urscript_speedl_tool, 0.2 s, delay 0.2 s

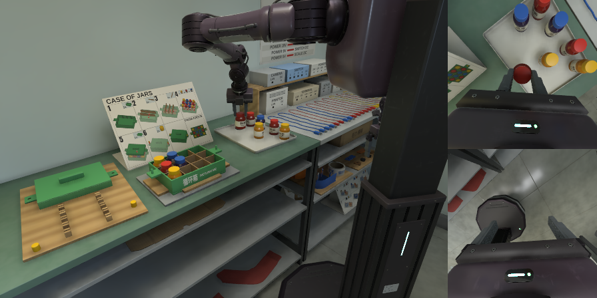R 635 544 1051, 0 100 0, 99 0 15, 110. L 60 407 1218, 4 94 35, 99 0 -10, 37. Base. Camera 1349, -2 43 90, 100 4 0

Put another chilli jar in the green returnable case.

speedl(in_tool([0.000, 0.000, 0.000, 0.00, 0.00, 0.00]), a=5) # right
rq_move(0) # right
speedl(in_tool([-0.201, -0.091, -0.102, 0.00, 0.00, 0.00]), a=5) # left
rq_move(255) # left
set_base([0.000, 0.000, 0.00])
